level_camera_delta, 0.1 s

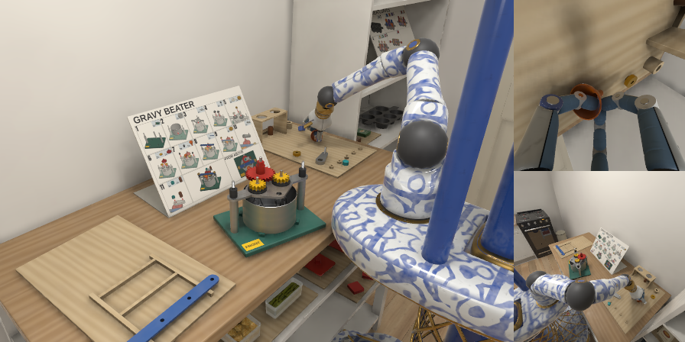R 233 610 1458, -4 78 63, -5 -63 78, 2, tips 0 -9 132, 7 5 132, -7 5 132. Base. Camera 1526, 0 47 88, 100 0 0

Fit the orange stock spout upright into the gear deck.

R500500500500500500499t500506496i492495493m508494493 B500500500
